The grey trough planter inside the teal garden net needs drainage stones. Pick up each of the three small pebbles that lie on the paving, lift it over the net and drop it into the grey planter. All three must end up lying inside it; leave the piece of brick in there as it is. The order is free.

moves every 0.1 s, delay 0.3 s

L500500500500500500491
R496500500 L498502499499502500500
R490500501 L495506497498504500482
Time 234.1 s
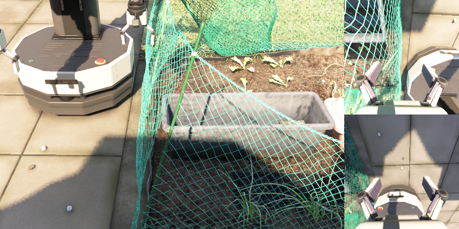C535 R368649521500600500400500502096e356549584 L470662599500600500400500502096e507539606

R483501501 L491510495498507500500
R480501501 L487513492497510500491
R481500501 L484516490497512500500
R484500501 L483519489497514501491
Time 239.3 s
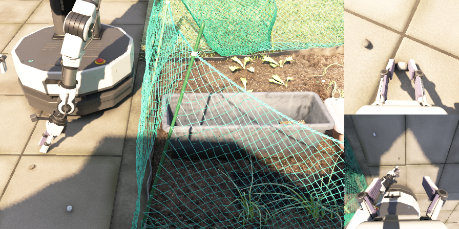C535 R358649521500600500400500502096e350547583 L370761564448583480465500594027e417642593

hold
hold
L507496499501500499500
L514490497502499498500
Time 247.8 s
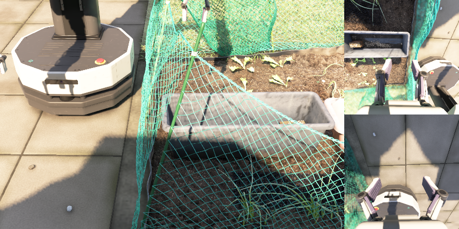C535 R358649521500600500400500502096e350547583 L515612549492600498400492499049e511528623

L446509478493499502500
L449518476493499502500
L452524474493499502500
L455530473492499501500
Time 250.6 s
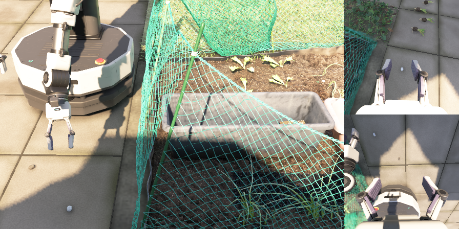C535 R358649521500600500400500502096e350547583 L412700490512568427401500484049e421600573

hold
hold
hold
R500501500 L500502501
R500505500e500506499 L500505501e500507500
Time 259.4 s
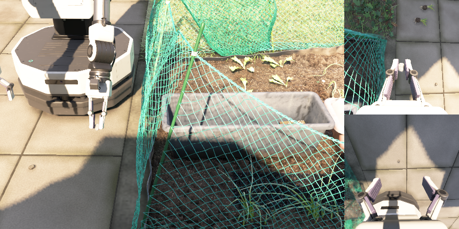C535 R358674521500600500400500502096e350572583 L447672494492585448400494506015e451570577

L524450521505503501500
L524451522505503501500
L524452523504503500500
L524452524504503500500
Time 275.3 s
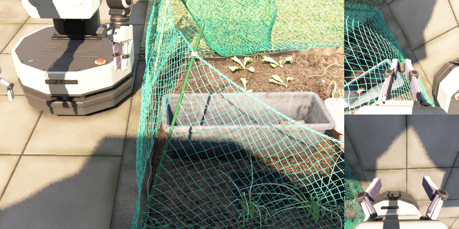C535 R358674521500600500400500502096e350572583 L462651548500596474417514553017e470537609

L534454508505496500500
L536456507506497500500
L540459505506497500500
L545463504506496500500
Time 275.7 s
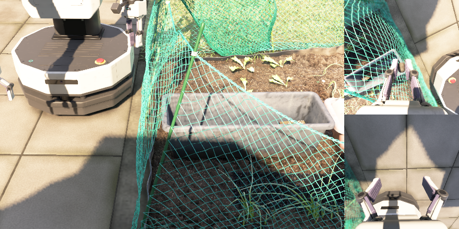C535 R358674521500600500400500502096e350572583 L477630552501598481414510549017e485533625

L549470504506495501500
L552478504506495501500
L555490504505495502500
L555502505504496503500
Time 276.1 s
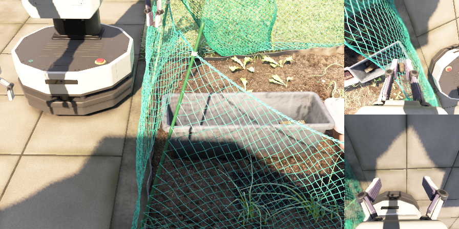C535 R358674521500600500400500502096e350572583 L492617553500599488411505546017e498536633

L554517506502496503500
L549528505501496502500
L544538505501496502500
L538544504500496503500
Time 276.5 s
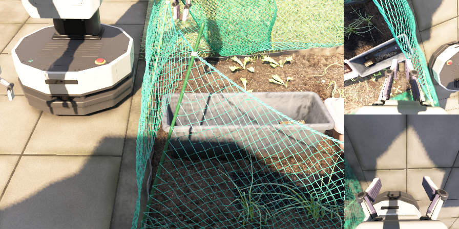C535 R358674521500600500400500502096e350572583 L514617555495600493409498541017e513548636

L533548504499497503500
L529551504499497502500
L524553504499497502500
L521554504498497502500
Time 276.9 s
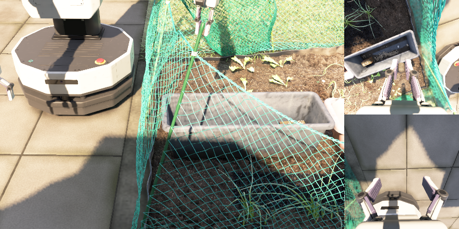C535 R358674521500600500400500502096e350572583 L530633556490599493407493536017e525563636

L519555505498497502500
L518556506498497501500
L517555508498496501500
L516556510498496501500
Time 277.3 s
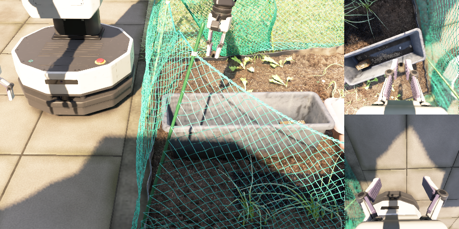C535 R358674521500600500400500502096e350572583 L539655558486599490406490533017e532577636

L514555512498496501500
L513553513498496500500
L511548514498496499500
L510543514498497499500
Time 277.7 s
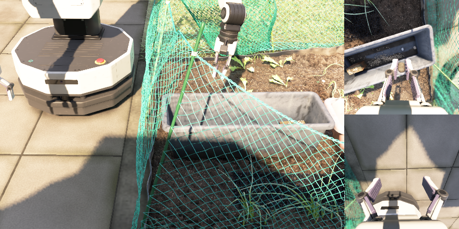C535 R358674521500600500400500502096e350572583 L547681562484598487405488528017e536588635

L508535512498497499500
L506527510498497499500
L503518508
L502511506499499500532
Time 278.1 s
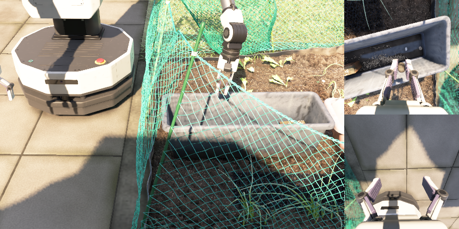C535 R358674521500600500400500502096e350572583 L550696567485598484404489524017e537596634

L501505503
hold
hold
hold
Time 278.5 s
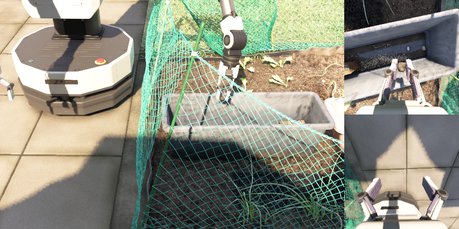C535 R358674521500600500400500502096e350572583 L551702569486597482403490522038e538598635

hold
hold
hold
hold
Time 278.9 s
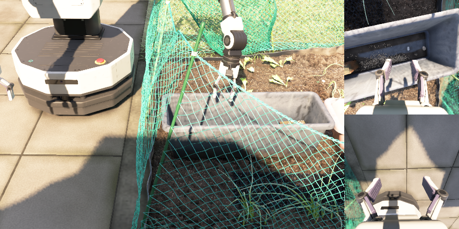C535 R358674521500600500400500502096e350572583 L551702569486597482403490522050e538598635

hold
hold
hold
hold
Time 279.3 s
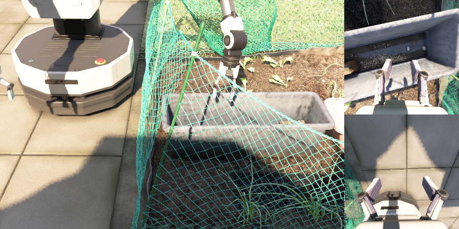C535 R358674521500600500400500502096e350572583 L551702569486597482403490522050e538598635

L497489497
L495477493501500501500
L493466489502499501500
L491460488503499501500
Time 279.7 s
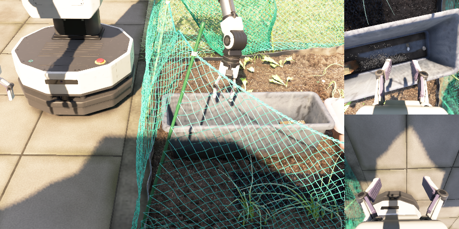C535 R358674521500600500400500502096e350572583 L551701569486597482403490522050e538598635

L489453487503499500500
L488449487503499500500
L487447488503499500500
L486447490503498500500
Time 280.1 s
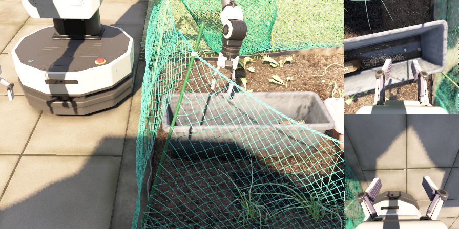C535 R358674521500600500400500502096e350572583 L548685564485598486403488521050e537592637

L486446492503498500500
L485446494503498500500
L484446495503498499500
L483447497502498499500
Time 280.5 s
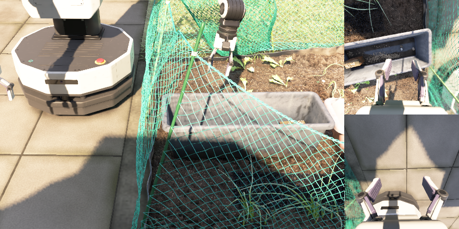C535 R358674521500600500400500502096e350572583 L542660559486599490402488517050e534581637

L482447498502498498500
L480448500502498498500
L477450500502498498500
L473452500502498498500
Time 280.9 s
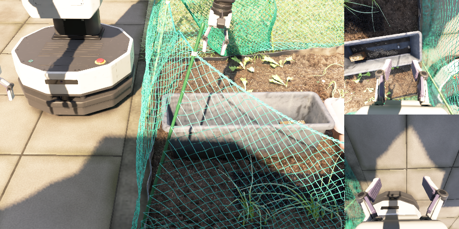C535 R358674521500600500400500502096e350572583 L536641558489599492402490514050e529569637

L466457499502497498500
L459463499501497498500
L453475499501498498500
L448485499501498499500
